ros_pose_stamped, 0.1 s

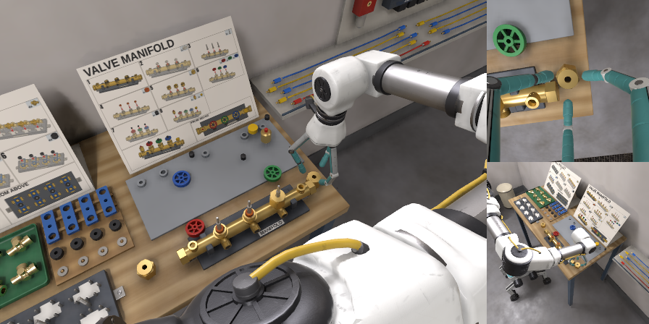R 393 -527 57, 0 0 -100, -53 -85 0, 48, tips 0 -30 199, 26 15 200, -26 15 200. Base. Camera 10 -193 769, 55 -20 -81, -38 -92 -3
pose: {position: {x: 0.3934, y: -0.5270, z: 0.0566}, orientation: {x: -0.962, y: 0.275, z: -0.001, w: 0.000}}
gripper: {position: 0.0475}
thumb: {thumb_x: 0.0000, thumb_y: -0.0300, thumb_z: 0.1992}
index: {index_x: 0.0258, index_y: 0.0152, index_z: 0.1999}
middle: {middle_x: -0.0264, middle_y: 0.0154, middle_z: 0.1996}
base: {forward: 0.0000, left: 0.0000, turn_left: 0.000}

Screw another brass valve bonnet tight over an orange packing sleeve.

pose: {position: {x: 0.3930, y: -0.5266, z: 0.0540}, orientation: {x: -0.961, y: 0.275, z: 0.000, w: 0.000}}
gripper: {position: 0.0476}
thumb: {thumb_x: 0.0000, thumb_y: -0.0298, thumb_z: 0.1992}
index: {index_x: 0.0259, index_y: 0.0154, index_z: 0.1998}
middle: {middle_x: -0.0266, middle_y: 0.0155, middle_z: 0.1996}
